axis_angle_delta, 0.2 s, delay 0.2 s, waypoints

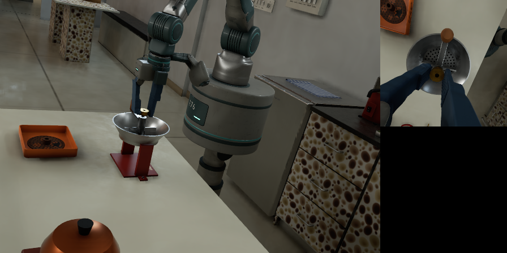R 515 266 183, 0 -1 -100, -100 6 0, 28. Camera 1035 1235 580, -54 -77 -35, -84 49 22

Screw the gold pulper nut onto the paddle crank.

position: 0.8 0.9 -0.2; rotation: 0.01 0.00 -1.00 54.6; gripper: 0.0
